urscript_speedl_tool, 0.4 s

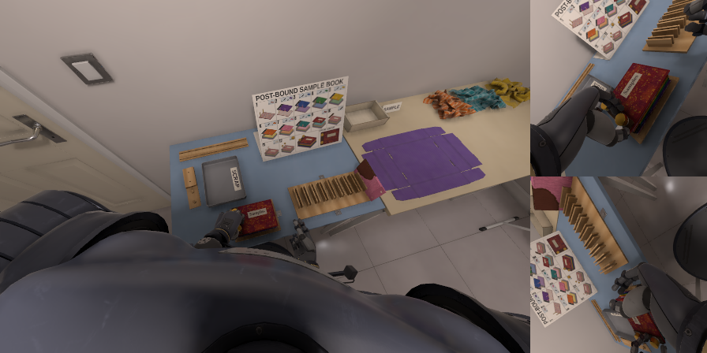R 110 610 130, -37 -3 93, 38 91 18, 16, tips 15 32 125, 24 62 125, 7 63 126, -9 40 66, -21 39 59. L -99 660 125, 1 100 -1, -22 0 -97, 34, tips 15 -22 124, 24 -71 125, 6 -72 125, -10 -41 66, -21 -39 60. Base. Head 13 63. Camera 736, 0 89 45, 100 0 0

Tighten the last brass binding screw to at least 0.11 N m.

speedl(in_tool([0.000, 0.000, 0.000, 0.00, 0.00, 0.00]), a=5) # right
rq_move(213) # right
set_thumb([0.000, 0.000, 0.000]) # right
set_index([0.000, 0.000, 0.000]) # right
set_middle([0.000, 0.000, 0.000]) # right
set_ring([0.000, 0.000, 0.000]) # right
set_little([0.000, 0.000, 0.000]) # right
speedl(in_tool([-0.002, 0.001, 0.000, 0.00, 0.00, -1.54]), a=5) # left
rq_move(164) # left
set_thumb([0.000, 0.000, 0.000]) # left
set_index([0.000, 0.000, 0.000]) # left
set_middle([0.000, 0.000, 0.000]) # left
set_ring([0.000, 0.000, 0.000]) # left
set_little([0.000, 0.000, 0.000]) # left
set_base([0.000, 0.000, 0.000])
set_head([0.00, 0.00])
